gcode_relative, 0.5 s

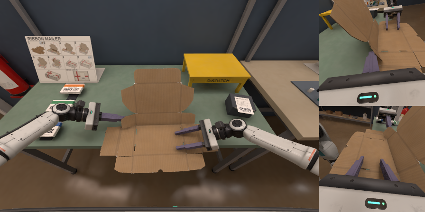R 401 -91 19, 0 89 -46, 100 0 0, 64. L 505 185 49, 19 -86 -47, -98 -21 -1, 0. Base. Head 0 50. Camera 144 1 578, 65 0 -76, 0 -100 0

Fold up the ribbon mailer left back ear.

T2 G91 G1 X-31.1 Y-62.3 Z5.7 A0.0 B0.0 C0.0 S0.2
